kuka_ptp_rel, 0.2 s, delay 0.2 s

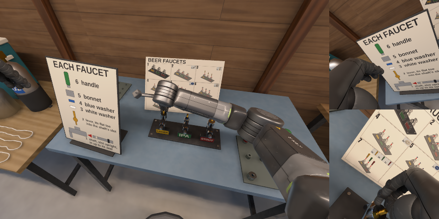R joints 63 24 -69 98 29 -94 77, 530 -83 134, 1 1 -100, 96 -27 1, 0, tips 9 62 115, 25 54 124, 2 62 128, -10 42 55, -22 42 51. L joints 88 61 -36 128 87 -115 57, 343 271 423, 0 0 -100, -100 0 0, 96, tips 15 12 123, 21 -106 124, 4 -106 125, -13 -107 122, -28 -104 102. Torso joints 385. Base. Head -9 45. Camera 75 -12 619, 69 -11 -72, -16 -99 0

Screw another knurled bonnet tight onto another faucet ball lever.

R: PTP_REL {A1 -0.08, A2 0.09, A3 0.10, A4 0.07, A5 0.02, A6 0.25, A7 -0.02}
R: GRIP(0.6)
R: SET_thumb({thumb_x -1.0, thumb_y -9.8, thumb_z 5.9})
R: SET_index({index_x 1.0, index_y 5.1, index_z 2.0})
R: SET_middle({middle_x 1.0, middle_y 5.4, middle_z 3.6})
R: SET_ring({ring_x 0.3, ring_y 0.8, ring_z -1.3})
R: SET_little({little_x -0.6, little_y 1.0, little_z -1.5})
L: PTP_REL {A1 -0.04, A2 0.08, A3 0.04, A4 0.01, A5 0.02, A6 0.04, A7 -0.05}
